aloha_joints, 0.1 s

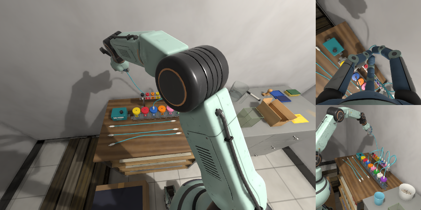R joints -32 33 66 -18 38 101, 655 360 1188, 61 20 -77, 46 -88 14, 9, tips 0 2 146, 16 9 146, -8 15 146. Torso joints 303. Base. Head -6 50. Camera 47 202 1552, 64 -7 -77, -11 -99 0
[-0.563, 0.569, 1.156, -0.323, 0.666, 1.765, 0.06, 0.000, 0.002, 0.146, 0.016, 0.009, 0.146, -0.008, 0.015, 0.146, 0.303, 0.000, 0.000, 0.000, -0.105, 0.872]

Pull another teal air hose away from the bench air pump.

[-0.540, 0.512, 1.085, -0.161, 0.717, 1.537, 0.04, 0.000, 0.010, 0.142, 0.017, 0.009, 0.146, -0.003, 0.001, 0.141, 0.303, 0.000, 0.000, 0.000, -0.106, 0.872]
